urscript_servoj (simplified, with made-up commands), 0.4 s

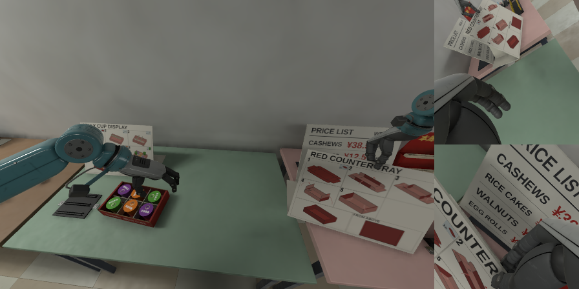R joints 66 72 -48 65 75 -95 2, 407 -585 1113, -50 12 -86, 83 -19 -52, 0, tips 16 41 124, 19 53 124, 6 52 125. L joints 67 55 -63 120 92 -67 -21, 381 143 1103, 0 1 -100, -17 99 1, 72, tips 15 -3 124, 21 -91 126, 4 -90 125. Torso joints 421. Base. Camera 120 -8 1487, 77 -7 -64, -9 -100 0
right: servoj([1.1581, 1.2509, -0.8310, 1.1271, 1.3117, -1.6659, 0.0262])
right: rq_move(255)
right: set_thumb([0.016, 0.041, 0.124])
right: set_index([0.019, 0.053, 0.124])
right: set_middle([0.006, 0.052, 0.125])
left: servoj([1.1657, 0.9581, -1.0933, 2.0986, 1.6075, -1.1749, -0.3598])
left: rq_move(64)
left: set_thumb([0.015, -0.003, 0.124])
left: set_index([0.021, -0.091, 0.126])
left: set_middle([0.004, -0.090, 0.125])
set_torso([0.421])
set_base([0.000, 0.000, 0.0000])

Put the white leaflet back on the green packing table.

right: servoj([1.3164, 1.1663, -0.8383, 1.0010, 1.2174, -1.8382, -0.0355])
right: set_thumb([0.019, 0.070, 0.110])
right: set_index([0.020, 0.035, 0.116])
right: set_middle([0.005, 0.042, 0.119])
left: servoj([1.1653, 0.9578, -1.0933, 2.0974, 1.6083, -1.1745, -0.3610])
left: rq_move(63)
set_base([0.000, 0.000, -0.0001])
